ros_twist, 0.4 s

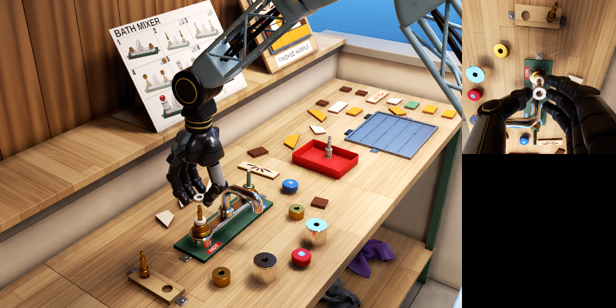R 759 37 154, 4 0 -100, 100 -1 4, 23, tips 0 -24 176, 30 18 177, 0 23 178, -30 19 177. Camera 110 794 820, 52 -70 -49, -81 -59 -2

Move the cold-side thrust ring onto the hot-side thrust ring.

twist: {linear: {x: 0.001, y: 0.004, z: -0.006}, angular: {x: 0.00, y: 0.00, z: 0.00}}
gripper: {position: 0.008}
thumb: {thumb_x: 0.000, thumb_y: -0.004, thumb_z: 0.002}
index: {index_x: 0.000, index_y: 0.003, index_z: 0.000}
middle: {middle_x: 0.000, middle_y: 0.003, middle_z: 0.001}
ring: {ring_x: 0.000, ring_y: 0.000, ring_z: 0.000}
